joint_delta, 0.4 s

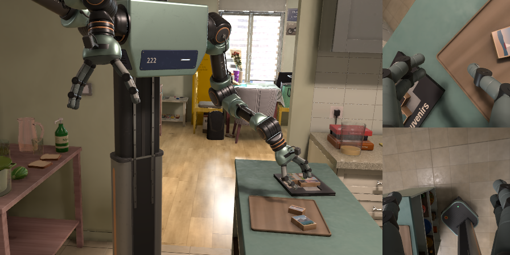R joints -1 114 135 -93 65 4, 417 -374 473, 31 -12 -94, -67 -73 -13, 126, tips 0 -75 146, 12 74 147, -12 74 147. L joints -26 26 106 -6 -56 106, 377 436 96, 45 36 -82, 5 -92 -38, 61, tips 0 40 145, 12 -38 147, -12 -38 146. Torso joints 921. Base. Camera 1240 -736 619, -78 58 -23, 59 80 3

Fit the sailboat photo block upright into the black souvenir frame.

R499501500501499500500 L629462435657334430501t500500499i500499500m500500500 B500500500
